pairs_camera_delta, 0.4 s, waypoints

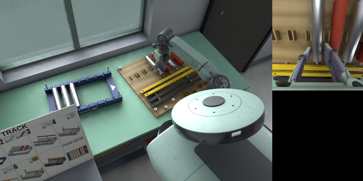R 140 -135 1384, -6 58 81, 82 -44 37, 39. Base. Camera 1083, 5 -58 -81

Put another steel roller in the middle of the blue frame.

position x=+0 y=+3 z=+4 rotation rx=+0.0 ry=+0.0 rz=+0.1 | base forward=+0 left=+0 turn_left=+0.0
